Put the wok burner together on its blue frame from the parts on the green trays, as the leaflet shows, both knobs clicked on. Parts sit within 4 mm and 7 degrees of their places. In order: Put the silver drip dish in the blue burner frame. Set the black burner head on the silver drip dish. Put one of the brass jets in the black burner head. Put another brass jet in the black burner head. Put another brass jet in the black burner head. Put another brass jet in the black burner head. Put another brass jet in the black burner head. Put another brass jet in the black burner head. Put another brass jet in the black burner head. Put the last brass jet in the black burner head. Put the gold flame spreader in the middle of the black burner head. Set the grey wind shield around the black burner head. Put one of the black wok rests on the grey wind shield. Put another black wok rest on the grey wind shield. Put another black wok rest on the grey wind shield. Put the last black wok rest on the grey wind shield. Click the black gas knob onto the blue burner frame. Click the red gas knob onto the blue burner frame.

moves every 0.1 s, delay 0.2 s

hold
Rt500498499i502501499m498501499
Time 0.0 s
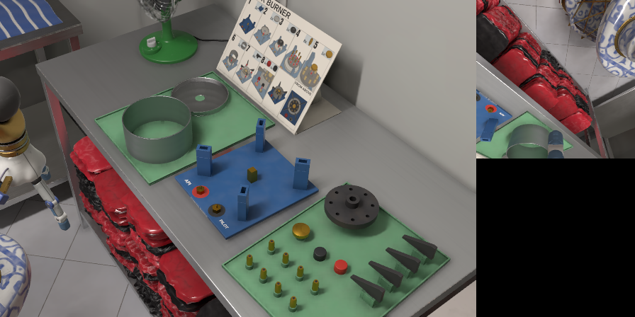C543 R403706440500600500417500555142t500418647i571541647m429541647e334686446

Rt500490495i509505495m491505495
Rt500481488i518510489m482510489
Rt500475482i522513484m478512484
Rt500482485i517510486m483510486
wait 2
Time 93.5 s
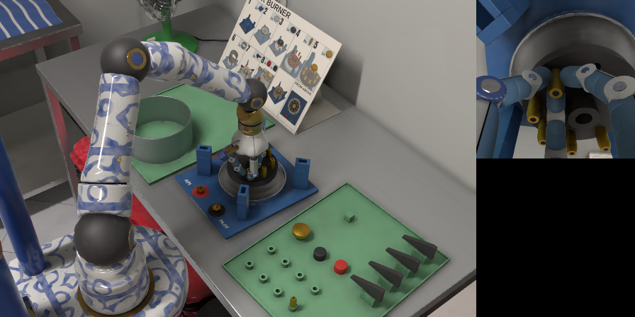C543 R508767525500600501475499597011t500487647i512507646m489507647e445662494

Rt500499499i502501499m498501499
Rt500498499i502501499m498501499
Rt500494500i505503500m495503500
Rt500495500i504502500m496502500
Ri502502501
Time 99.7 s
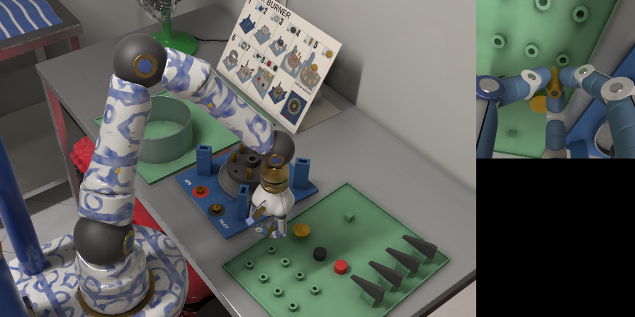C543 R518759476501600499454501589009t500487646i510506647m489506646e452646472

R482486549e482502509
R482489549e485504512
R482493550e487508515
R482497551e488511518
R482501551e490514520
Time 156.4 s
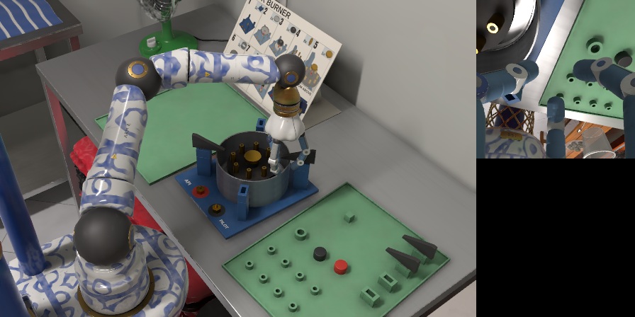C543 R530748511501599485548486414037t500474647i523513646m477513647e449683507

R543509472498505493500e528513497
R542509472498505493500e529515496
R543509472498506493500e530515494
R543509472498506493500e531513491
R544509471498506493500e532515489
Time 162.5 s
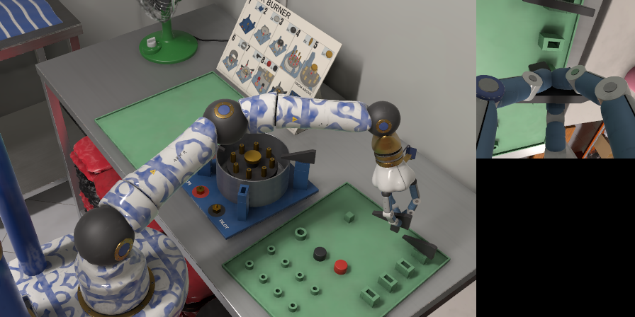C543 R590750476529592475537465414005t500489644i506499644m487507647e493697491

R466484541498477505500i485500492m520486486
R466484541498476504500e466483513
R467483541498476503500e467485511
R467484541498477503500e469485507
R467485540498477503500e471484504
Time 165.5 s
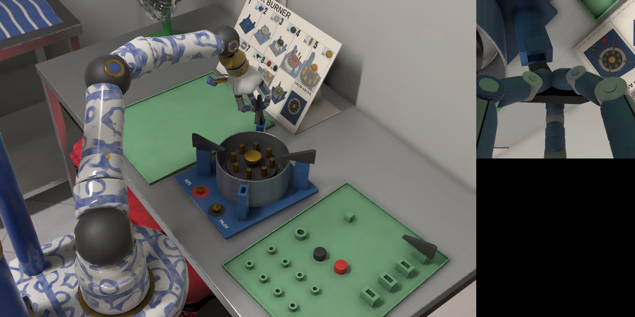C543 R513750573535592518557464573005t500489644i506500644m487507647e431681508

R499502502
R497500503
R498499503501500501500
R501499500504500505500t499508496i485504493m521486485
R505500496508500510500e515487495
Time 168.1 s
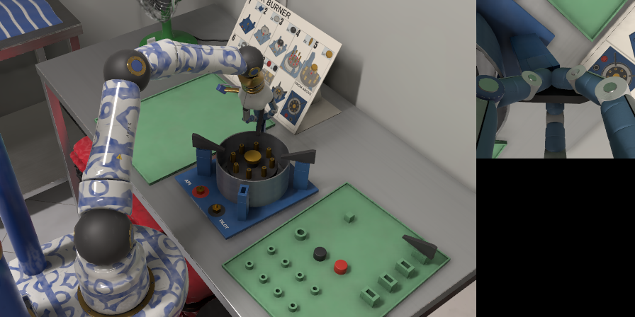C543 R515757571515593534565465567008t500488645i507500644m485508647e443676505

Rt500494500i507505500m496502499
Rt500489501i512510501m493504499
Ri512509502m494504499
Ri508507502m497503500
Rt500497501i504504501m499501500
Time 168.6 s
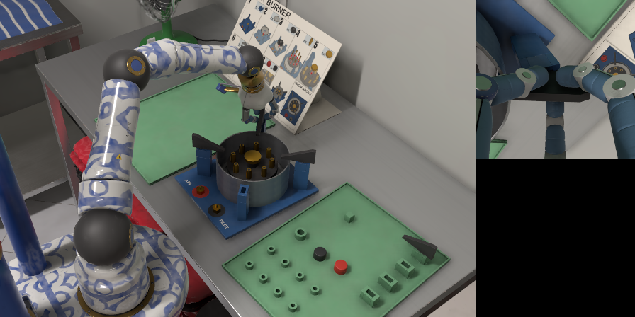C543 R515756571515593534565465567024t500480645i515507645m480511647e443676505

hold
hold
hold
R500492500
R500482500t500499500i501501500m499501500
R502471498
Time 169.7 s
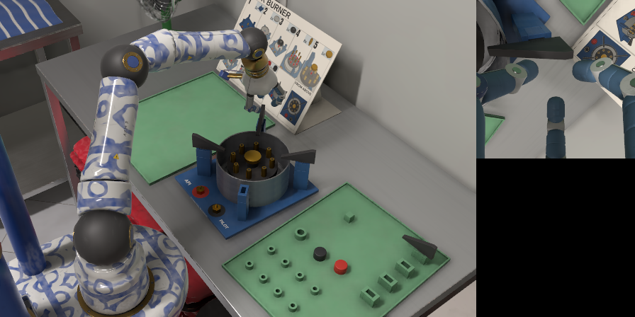C543 R521742565517593531561465572036t500474646i522513646m477513647e444670501

R536500462492490494500e517498496
R536500462491490494500
R537500461491491494500
R536500462491491495500
R536500462491491495500
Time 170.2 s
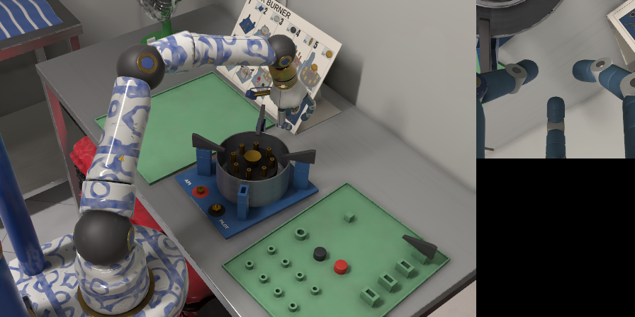C543 R538741547521595521545471585036t500474646i522513646m477513647e451669499

R536500462491491495500e520504496
R537502461491490495500e520505496
R536504461491490495500e521506496
R536508462491491495500
R535510463491491495500
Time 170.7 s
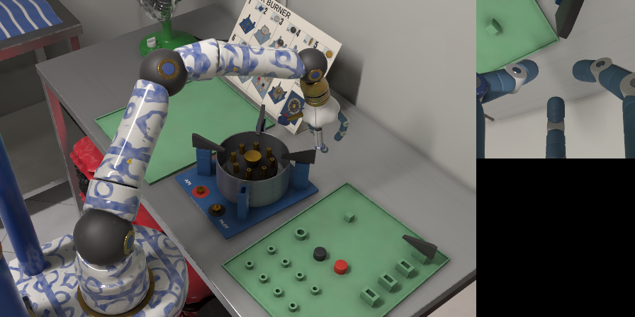C543 R557742526527596510527482595036t500474646i522513646m477513647e463670496

R535513463491491496500
R535515463491491497500
R535515463491491496500e524515495
R534515463490491496500
R534515463490491496500
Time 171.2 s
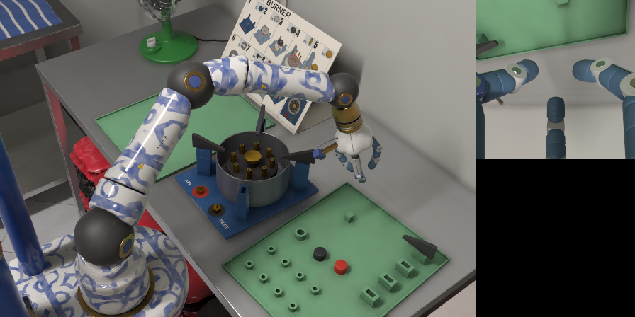C543 R576748505532595499509498600036t500474646i522513646m477513647e476674492

R535515463491491497500
R535516463491491497500
R534515464491492497500e525521489
R530515468491493497500
R526515473493493498500
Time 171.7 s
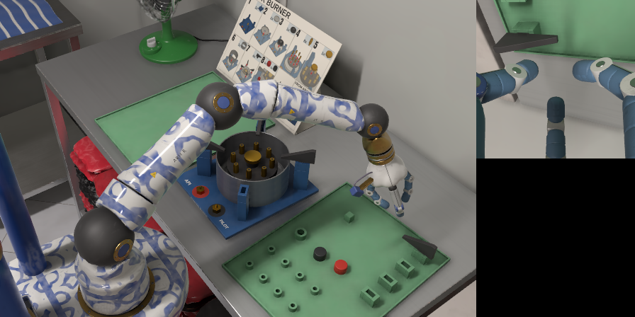C543 R597757483538592487491517598036t500474646i522513646m477513647e493686485

R517514482495495498500
R509512490
R503506497499499499500
R501502499
hold
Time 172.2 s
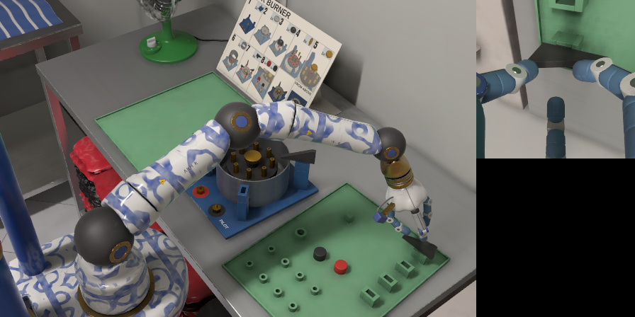C543 R605764475541590483485525596036t500474646i522513646m477513647e499692482

hold
R503506499
R506514497
R509521495
R509524495t500502500i498499500m502498500
R509521496t500505500i496498500m504497500
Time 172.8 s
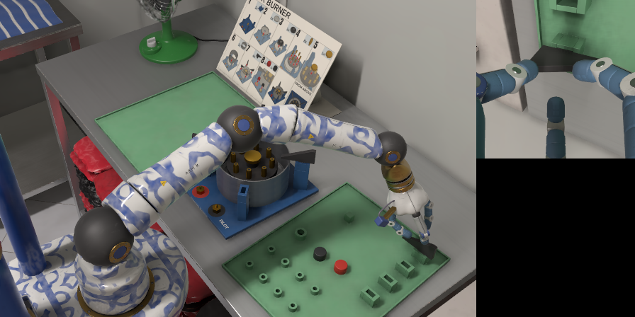C543 R606767474541589483484526595036t500474646i522513646m477513647e501694481

R507515497
R503508498t500505500i496498500m504498500
R501502499t500505500i496498500m505498500
Rt500505500i496498500m505498500
Rt500505500i496497500m505497500
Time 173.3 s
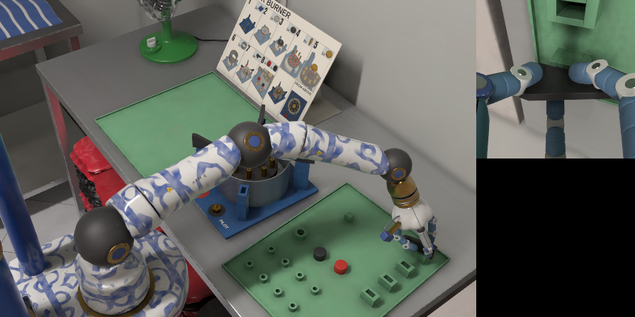C543 R610776472541589483484526595026t500479646i518511646m481511647e505702478

Rt500505500i496497500m504497500
Rt500505500i496497500m504497500
Rt500505500i496498500m501500500
Rt500499500i495498500
Ri495498500
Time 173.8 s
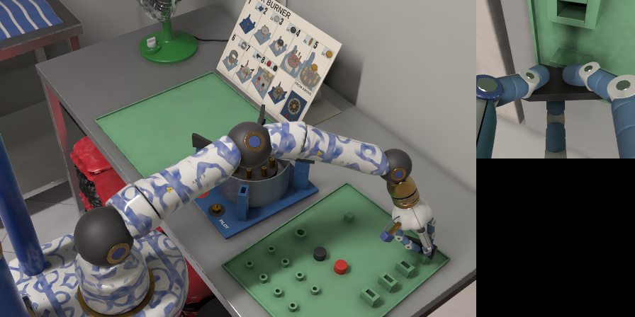C543 R610776472541589483484526595015t500485647i514508647m486508647e505702478

Ri494497500m501499499
Ri494497499
Ri493497499
Rt500504498i493498496m506497497
Rt500510496i487495492m513493493
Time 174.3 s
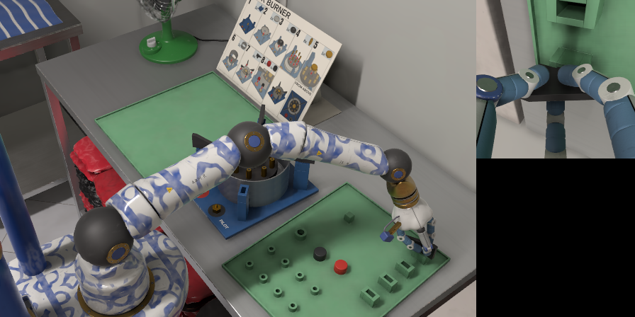C543 R610776472541589483484526595014t500485647i511504648m485509647e505702478

Rt500514493i481491487m520489489
Ri483493489m518490489
Rt500507496i487497493m514491492
R500496500
R500492500
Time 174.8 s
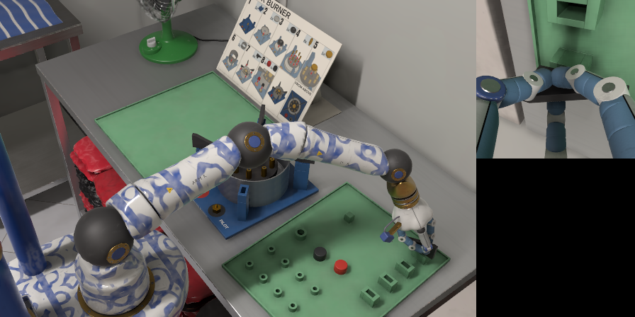C543 R610776472541589483484526595006t500489645i507499645m487508646e505702478

R500490500t500508496i486497492m514490491
R500488500t500509495i484496491m516489490
R500484500t500510494i483495489m518488488
R500480500t500511494i482494488m519488488
R500483500
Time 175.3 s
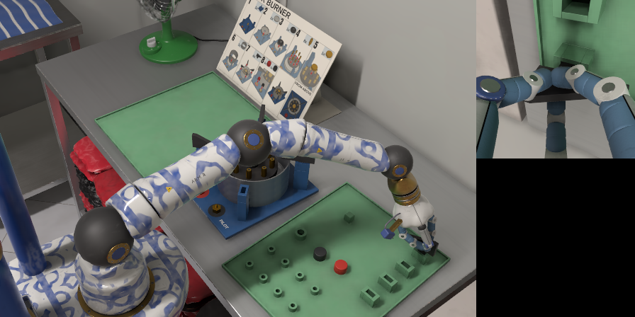C543 R610773472541589483484526595006t500489645i507499645m487508647e505700478

R500487500i482495489
R500493500
hold
hold
R494496501500502500500m517487488e494498508
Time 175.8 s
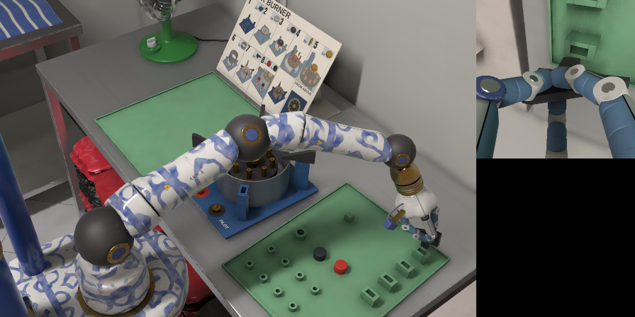C543 R610766472541589483484526595005t500490645i507499645m488509646e504696477

R486493504501504500500
R474491508502507499500
R464490510503510499500
R455488513504512500500m517487489
R451487515504513500500
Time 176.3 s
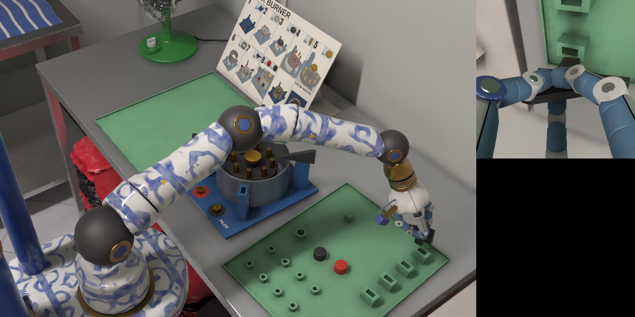C543 R604764474541589482490524597005t500490645i507499645m488508646e499692482

R449487515503514500500e456480524
R449487515503514500500m517486489e456484522
R449487515504514500500e455485518
R449487515504514500500
R449488515503514500500
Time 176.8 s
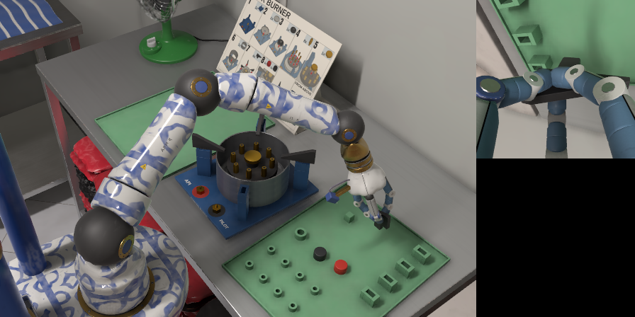C543 R579758481538590480513517598005t500490645i507499645m488508646e477679495

R449487515502515500500
R449487515503515499500
R449487515503514499500e452496508
R449488515503514499500
R449488515502514500500
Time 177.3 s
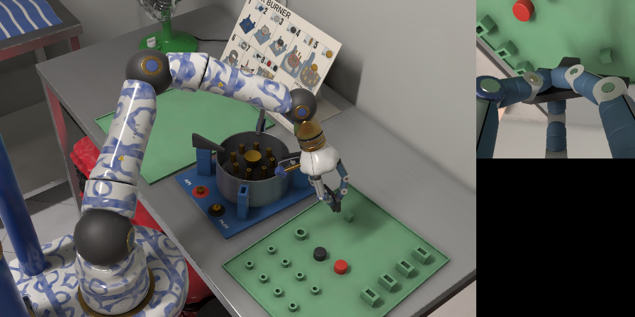C543 R549751490535591477540508591005t500490645i507499645m488508646e447672502

R449489515502514500500
R449491515502515499500e454506500
R448494515502515499500e453510500
R449497515502514499500e456510497
R454499514502513499500e462510496
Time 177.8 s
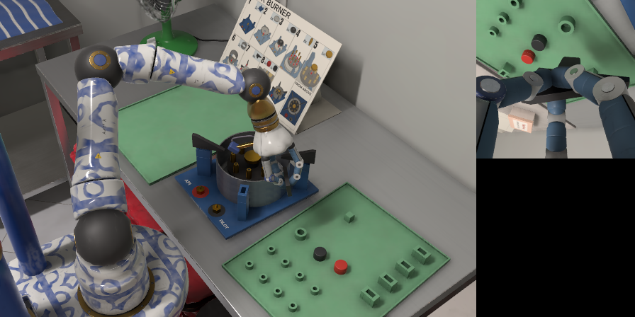C543 R522745498531592474562502578005t500490645i507498645m488508646e422673502

R460500512502512499500e467510495
R471503508501509499500
R482504505501505500500
R492503503
R498501501500501500500
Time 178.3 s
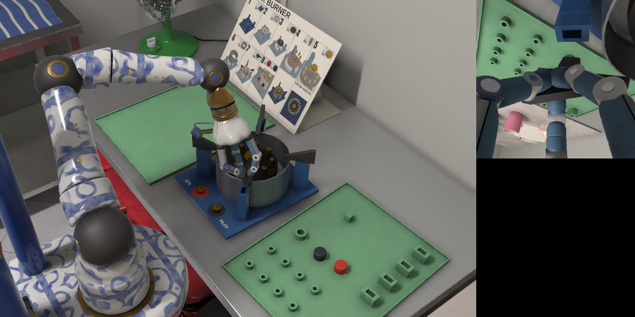C543 R502746504528592472575497566005t500490645i507498645m488508646e408677500

hold
hold
R499502500499501500500
R499505501498502500500
R499506502498502499500
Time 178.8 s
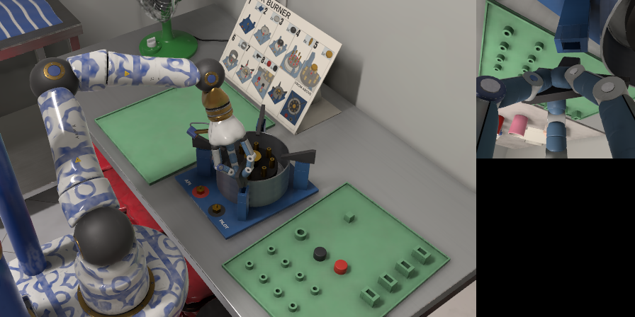C543 R500747505527592471577497564005t500490645i507498645m488508646e406678500

R499506501498502499500
R499507500
R500507500
R499504499
R497501498
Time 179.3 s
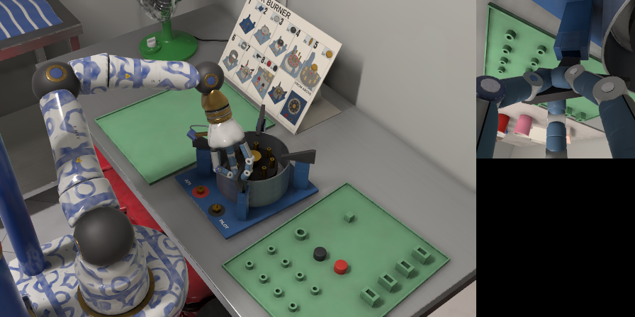C543 R500750505527591468579498561005t500490645i507498645m488508646e406681502

R496500497
R497500497
R501500500498501506500
R505501502495501513500e531498511
R510502503495500516500e540498513
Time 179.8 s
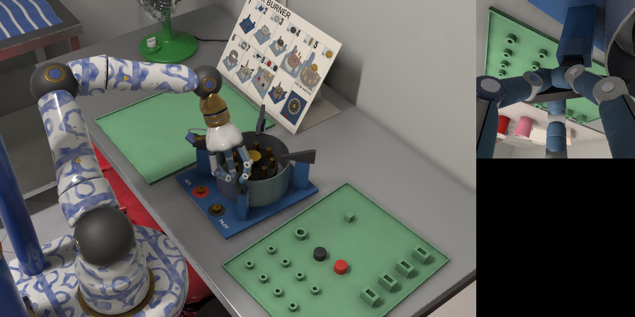C543 R498752504526591467579499561005t500490645i507499645m488508646e407681502

R510503503496500516500e540499511
R507502502497500512500m516486489
R504502502498500507500
hold
hold
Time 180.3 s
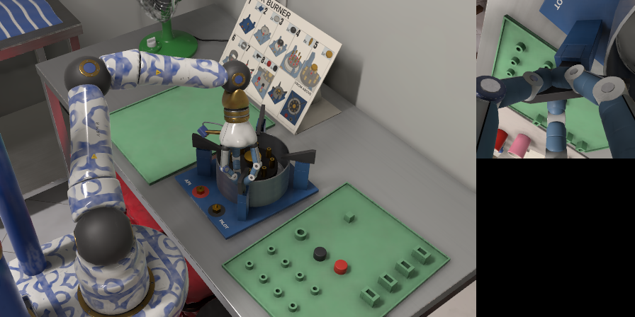C543 R502753505504591460577523560005t500490645i507498645m488508646e424681507

hold
R500503500
R500507500
R501508500
R501506500
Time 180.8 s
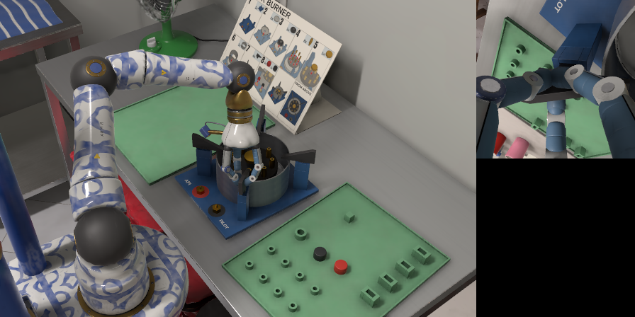C543 R502754506503591460576524560005t500490645i507499645m488508646e424681507

R500503499
hold
hold
R500500500
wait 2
Rt500506497i491498495m509493495
Rt500501500i499500500m501500500
Rt500499500i501500500m499500500
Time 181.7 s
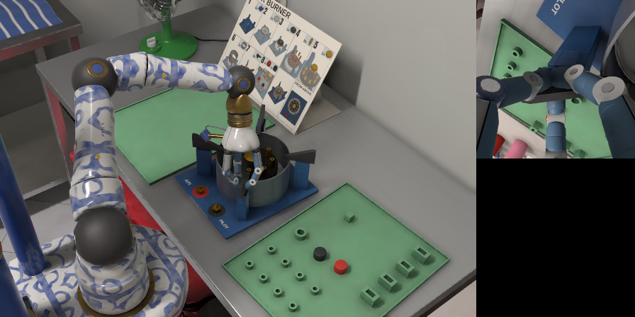C543 R502757505503591460576524560005t500489645i507498645m488508646e425682508

Rt500498500i501501500m499500500
Rt500498499i502501499m499500499
Rt500497499i502502499m498501499
Rt500491500i512510500m492504499
Rt500489502i515513502m490505500
Ri511511502m493503501
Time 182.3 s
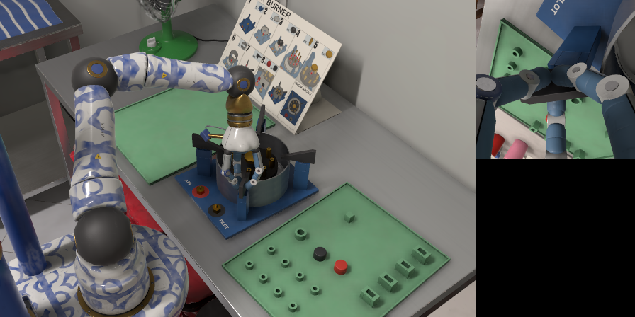C543 R502757505503591460576524560011t500486645i509499645m485509646e425682508

Rm498501500
hold
Rt500499500m501499500
hold
Ri500501500
hold
R500495500
R500487500
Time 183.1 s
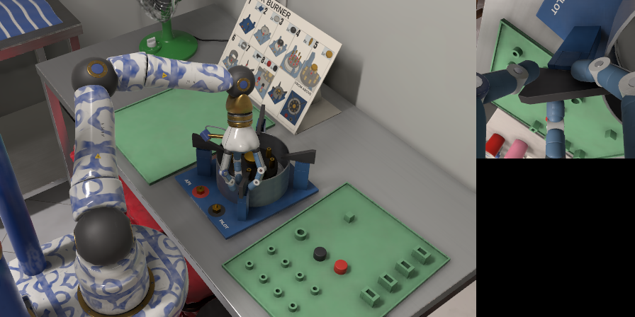C543 R502757505503591460576524560034t500475646i522512646m478513647e425682508

R501476499t500494500i505503500m495503500
R504467497501499500500e500486493
R513468492503499499500
R526478483507499498500
R534490477509499498500
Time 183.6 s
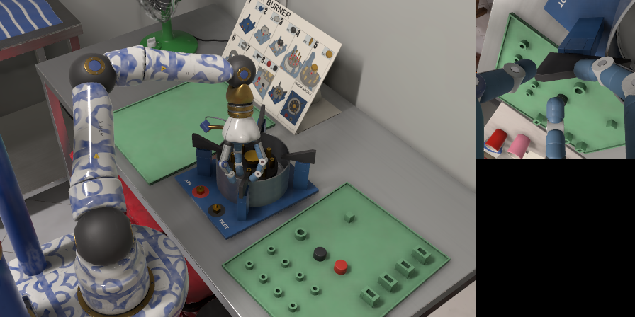C543 R503747505503592460576523561042t500471646i525514646m475514647e424678505

R535499476509498497500e522487493
R533509477508498497500e522493496
R532518478508498497500e525495497
R534526477509498497500e529496496
R536531475509498496500e534497495
